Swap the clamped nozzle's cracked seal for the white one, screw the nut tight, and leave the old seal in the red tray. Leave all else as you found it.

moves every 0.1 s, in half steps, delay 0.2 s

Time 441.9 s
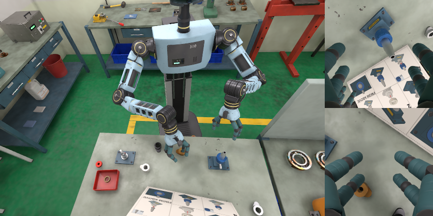C553 R507691322524584451410500456041t519471631i519529631m481529631r481471631e435664394 L565678346496591460569474433089t519552631i519447631m481447631r481553631e615663416

hold
hold
hold
hold
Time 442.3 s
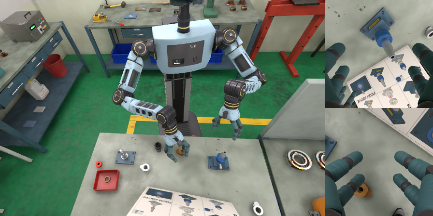C553 R507691322523584451410500456041t519471631i519529631m481529631r481471631e435664394 L565679346496592460569474433089t519552631i519447631m481447631r481553631e615663416

hold
hold
hold
hold
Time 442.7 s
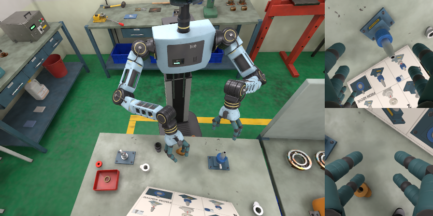C553 R507691322523584451410500456041t519471631i519529631m481529631r481471631e435664394 L565679346496592460569474433089t519552631i519447631m481447631r481553631e615663416

hold
hold
hold
hold
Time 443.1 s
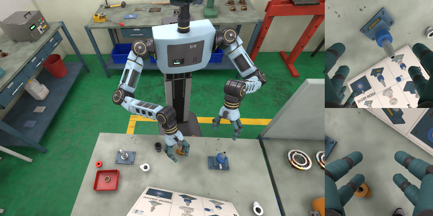C553 R507691322523584451410500456041t519471631i519529631m481529631r481471631e435664394 L565679346496592460569474433089t519552631i519447631m481447631r481553631e615663416

done
